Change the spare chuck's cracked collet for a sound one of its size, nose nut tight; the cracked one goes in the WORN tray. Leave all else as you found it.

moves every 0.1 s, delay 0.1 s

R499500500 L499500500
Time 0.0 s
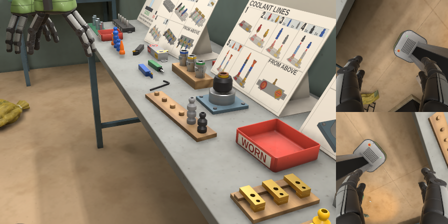C526 R434561467500600504599501489126t518426647i518574647m482574647r482426647e370527433 L396572521500600499448499414126t518574647i518426647m482426647r482574647e324536521

B503498499
B509492495
B518485490
B526477485
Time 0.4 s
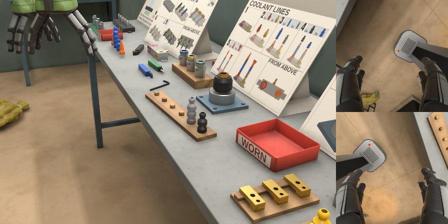C526 R435561466500600504599500488126t518426647i518574647m482574647r482426647e372527432 L399572520501600499447499415126t518574647i518426647m482426647r482574647e326536521

L507501498 B534470481
R507502498 B540465478
B545461476
B547458474
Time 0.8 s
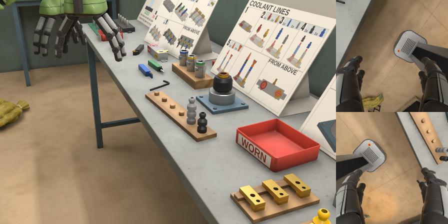C526 R457561456500600504598501482126t518426647i518574647m482574647r482426647e388527427 L424572513500600499442499418126t518574647i518426647m482426647r482574647e348536518

B548457473
B547458473
B545460475
B541464477
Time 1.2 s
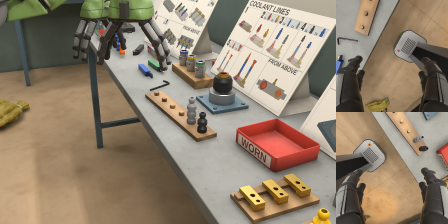C526 R483561441500600504597501474126t518426647i518574647m482574647r482426647e412527418 L455572500500600499436499423126t518574647i518426647m482426647r482574647e379536512

B536468480
B529474484
B521482488
B513489493
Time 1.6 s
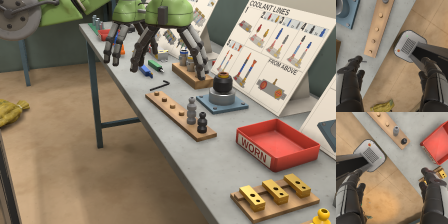C526 R502561429500600504595501469126t518426647i518574647m482574647r482426647e430527410 L477572490500600499432499427126t518574647i518426647m482426647r482574647e403536506

hold
hold
hold
hold
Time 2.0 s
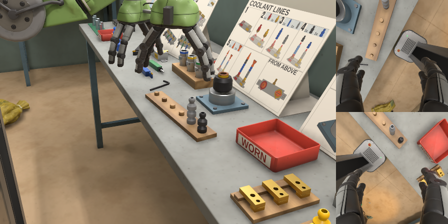C526 R503561428500600504595501468126t518426647i518574647m482574647r482426647e433527408 L478572489500600499431499428126t518574647i518426647m482426647r482574647e407536504

hold
hold
hold
hold
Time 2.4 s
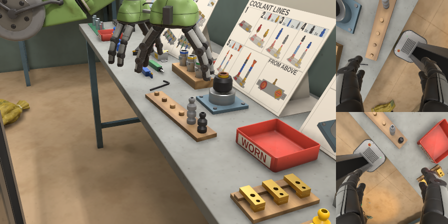C526 R503561428500600504595501468126t518426647i518574647m482574647r482426647e434527408 L479572489500600499431499427126t518574647i518426647m482426647r482574647e408536504

hold
Rt500501500i500499500m500499500r500501500 L502490506503521497500t500499500i500501500m500501500r500499500
R500500503500499500500t500507500i500494500m500494500r500506500 L507482512506542494500t500493500i500507500m500507500r500493500
R507503514500495500500t500512500i500488500m500488500r500512500 L511481516508549493500t500488500i500512500m500512500r500488500
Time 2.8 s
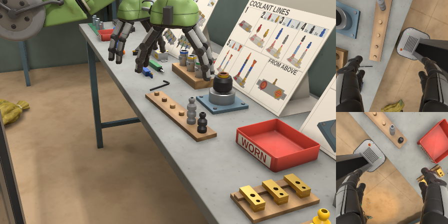C526 R503561428500600504595501468126t518427647i518573647m482573647r482427647e434527408 L480569490503600501417503444126t518573647i518427647m482427647r482573647e407534504

R515506527500490499500t500511500i500489500m500489500r500511500 L513485518510549494500t500489500i500512500m500512500r500488500e498494500
R521509537499486499500t500509499i500489499m500489499r500511499 L515490519512549496500t500491500i500511500m500511500r500489500
R524510542499484500500t500506500i500489500m500489500r500511500e519504506 L516494521513548497500t500494500i500511500m500511500r500489500e501504499
R525510544500484499500t500505500i500489500m500489500r500511500e515495506 L516497522514548498500t500495500i500511500m500511500r500489500e500507499
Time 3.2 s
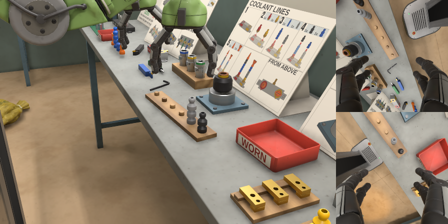C526 R510564441500600502599500484103t518440647i518559647m482559647r482441647e442530410 L486563499515598510402513517103t518560647i518441647m482441647r482559647e406531504

R525509544500484499500t500505500i500495500m500495500r500505500 L515499522516548498500t500495500i500511500m500511500r500489500
R525508544500483500500t500506500i500496500m500496500r500504500 L514501521518547499500t500493500i500511500m500511500r500489500
R524509544501483499500t500508500i500496500m500496500r500504500e519501513 L514503521519547501500t500492500i500511500m500511500r500489500e497506500
R524510544501484498500t500505501i500486500m500486500r500514500 L515505521520546502500t500492500i500511500m500511500r500489500
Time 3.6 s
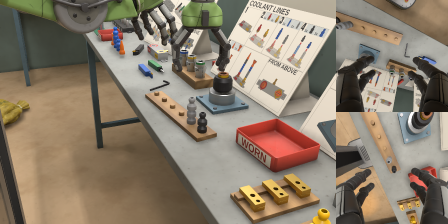C526 R520569460499600501600501509088t518447647i518551647m482551647r482449647e456527418 L493564509527595519439501580082t518553647i518454647m482454647r482546647e405533504

R525509544500484499500t500498500i500499500m500499500r500501500 L515506521522545502500t500491500i500512500m500512500r500488500
R525509543500484499500t500501500i500501500m500501500r500499500 L514506520524545504500t500491500i500512500m500512500r500488500
R524510543501484499500 L514506521525544505500t500491500i500505500m500505500r500495500
R523509542501484499500 L514506521525543505500t500490500i500505500m500505500r500495500
